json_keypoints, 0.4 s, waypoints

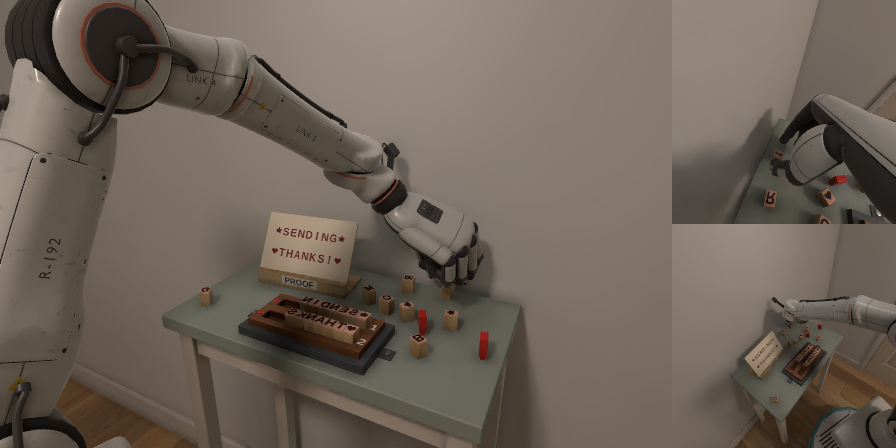R 742 42 875, 38 14 -91, 35 -94 1, 19, tips 21 38 177, 22 94 178, 9 62 105, -14 57 93, -30 56 84. Base. Camera 115 -397 1238, 60 73 -33, 77 -64 -3
{"arm": {"points": [696.0, 26.1, 984.6, 735.1, 60.8, 874.8, 748.8, 24.0, 875.1], "thumb": [21.2, 37.5, 176.6], "index": [21.8, 94.3, 177.8], "middle": [9.1, 61.9, 104.7], "ring": [-13.9, 57.3, 93.4], "little": [-30.2, 55.6, 84.2]}, "base": [0.0, 0.0, 0.000]}

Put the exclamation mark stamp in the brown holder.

{"arm": {"points": [696.1, 26.6, 971.6, 736.3, 58.6, 861.8, 747.9, 26.5, 862.0], "thumb": [21.2, 40.4, 176.1], "index": [21.6, 91.0, 177.5], "middle": [8.8, 61.7, 104.6], "ring": [-14.2, 57.1, 93.0], "little": [-29.8, 55.6, 84.5]}}
